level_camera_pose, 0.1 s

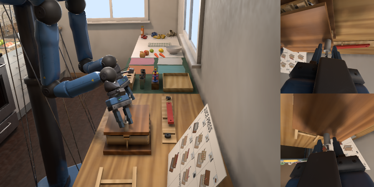R -77 552 955, 32 87 -38, 76 0 65, 37. L -68 550 1198, 46 87 -20, 41 0 91, 34. Base. Camera 709, -1 40 92, 100 3 0
R481638489532587462576500565037 L483638550546587480541500591034 B500500500

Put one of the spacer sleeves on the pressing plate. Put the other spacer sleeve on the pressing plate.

R481638489532587462576500565036 L483638550546587480541500591036
